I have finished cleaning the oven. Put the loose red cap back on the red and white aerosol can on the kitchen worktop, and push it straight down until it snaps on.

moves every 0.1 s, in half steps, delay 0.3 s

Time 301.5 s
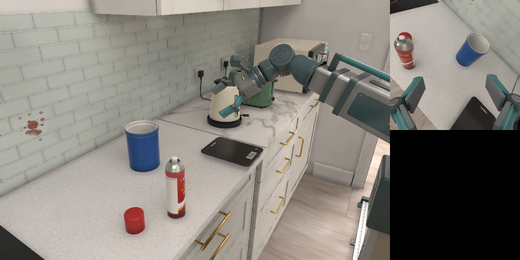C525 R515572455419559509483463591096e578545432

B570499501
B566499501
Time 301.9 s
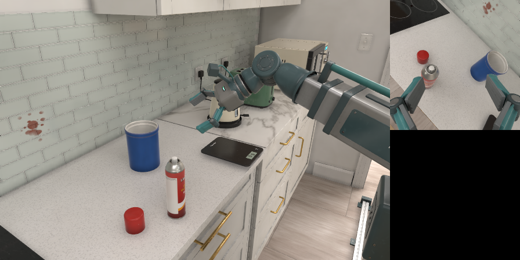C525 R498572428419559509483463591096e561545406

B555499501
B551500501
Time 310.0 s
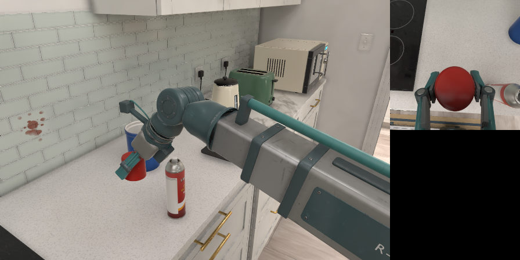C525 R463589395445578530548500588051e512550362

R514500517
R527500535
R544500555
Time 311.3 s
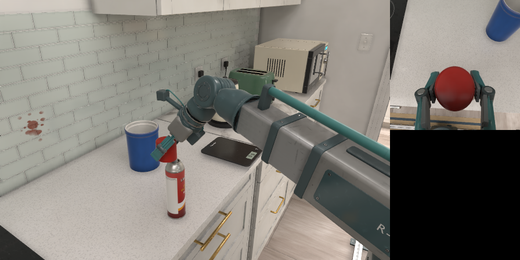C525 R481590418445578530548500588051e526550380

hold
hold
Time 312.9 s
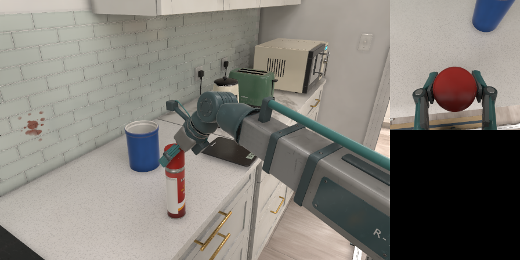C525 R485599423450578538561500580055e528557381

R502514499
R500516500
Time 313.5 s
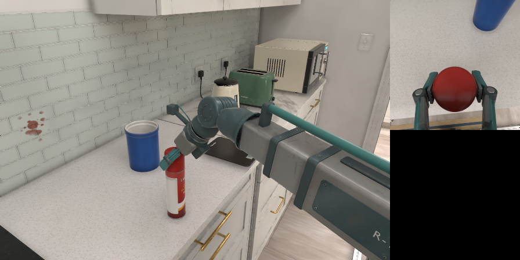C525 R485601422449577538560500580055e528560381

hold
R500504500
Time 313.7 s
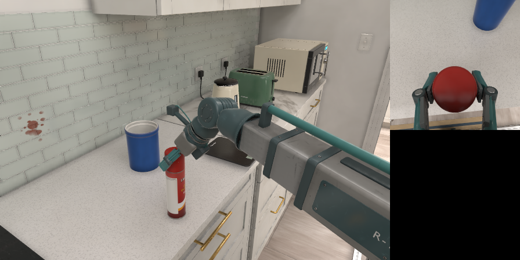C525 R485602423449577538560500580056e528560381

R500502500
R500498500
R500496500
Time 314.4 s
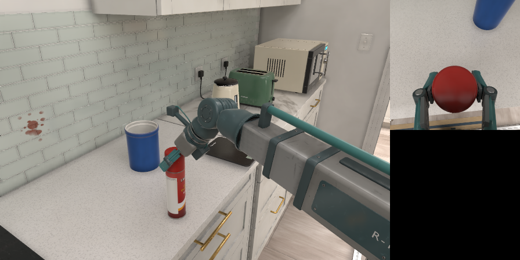C525 R485602423450578538561500580055e528560381

hold
R500498500500500500533
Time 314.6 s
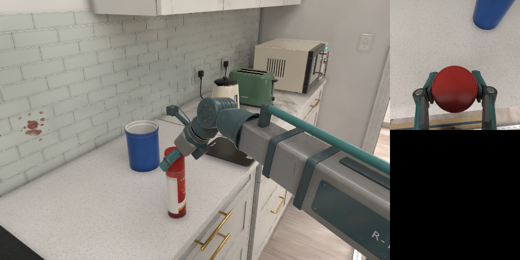C525 R485602423450578538560500580055e528560381

hold
hold
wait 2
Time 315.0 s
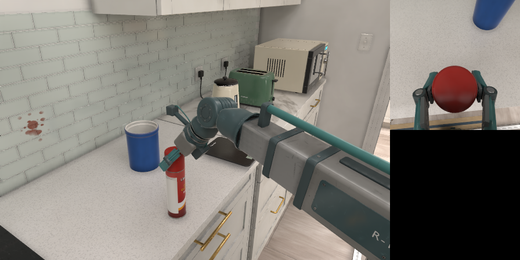C525 R485601423450578538560500580055e528560381

hold
hold
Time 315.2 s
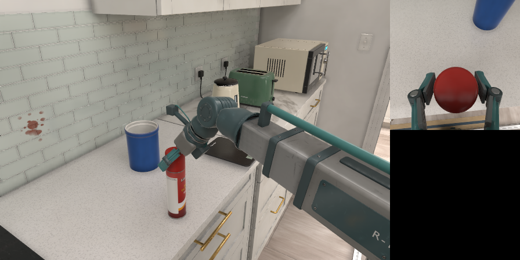C525 R485601423450578538560500580070e528560381

hold
R505494496
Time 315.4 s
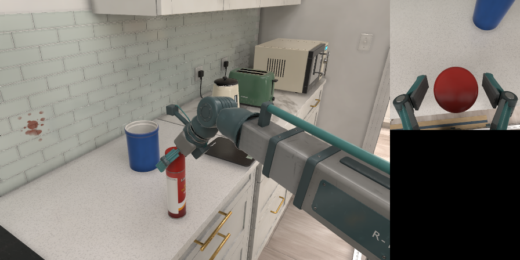C525 R485601423450578538560500580088e528560381

R512482490
R520464480
R527448469
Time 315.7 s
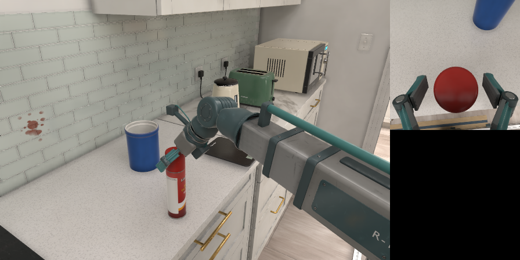C525 R485601423450578538560500580088e528560381

R523434456500496500500
R512426443500494500500
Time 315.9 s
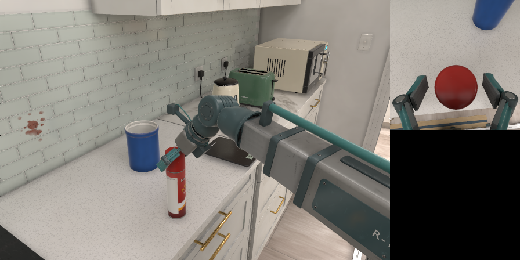C525 R486600422450578538560500580088e528559380

R495426436500490500500
R479432436500490500500
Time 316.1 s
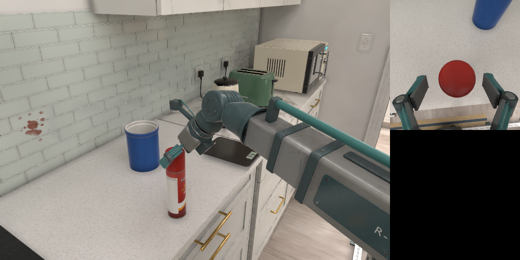C525 R488595419450578538560500580088e530556378

R472444445500490500500
R471456457500492500500
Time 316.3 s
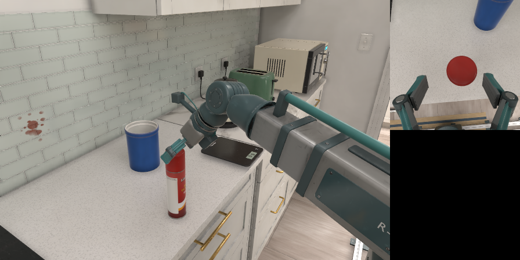C525 R489589415449578537559500581088e532551375

R477470470500494500500
R486482483
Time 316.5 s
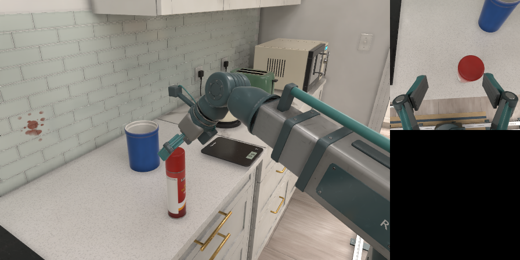C525 R487584409448578536557500582088e532547371

hold
hold
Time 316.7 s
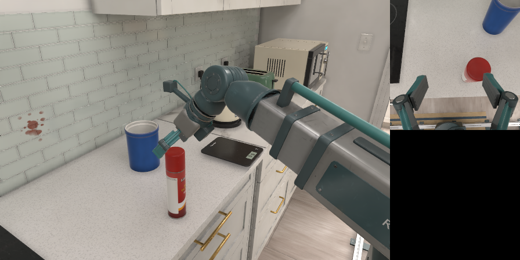C525 R485580406448578535555500584088e530543368

hold
hold
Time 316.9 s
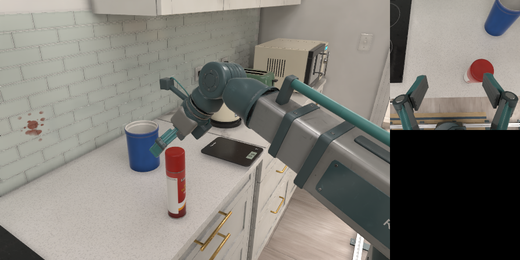C525 R484579405447578534554500584088e529542367

hold
hold
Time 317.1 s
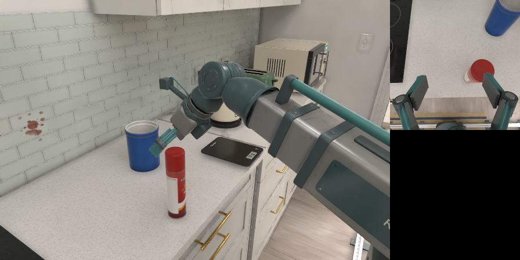C525 R484579404447578534554500584088e529542367

hold
hold
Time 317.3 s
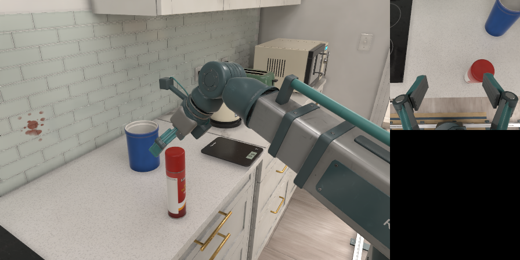C525 R484579404447578534554500584088e529542367

hold
hold
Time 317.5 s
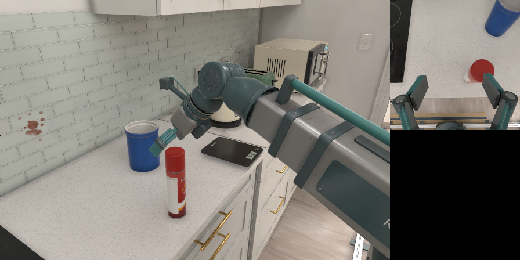C525 R484579404447578534554500584088e529542367

hold
hold
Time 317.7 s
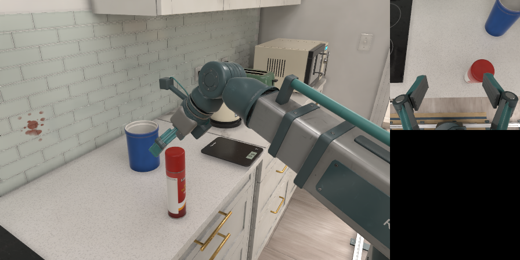C525 R484579404447578534554500584088e529542367

done
